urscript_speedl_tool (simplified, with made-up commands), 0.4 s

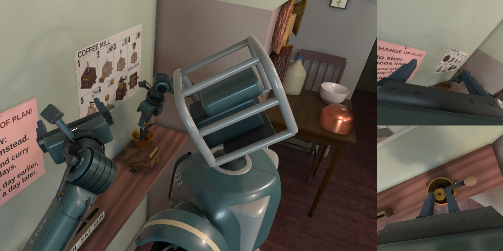R -110 696 1109, -30 94 17, 52 1 86, 27. L -211 363 581, -44 7 90, 85 -29 44, 110. Base. Camera 901, 6 53 85, 99 -10 0

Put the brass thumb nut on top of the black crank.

right: speedl(in_tool([-0.004, -0.001, 0.007, 0.00, 0.00, 0.00]), a=5)
right: rq_move(223)
left: speedl(in_tool([0.000, 0.000, 0.000, 0.00, 0.00, 0.00]), a=5)
left: rq_move(0)
set_base([0.000, 0.000, 0.000])
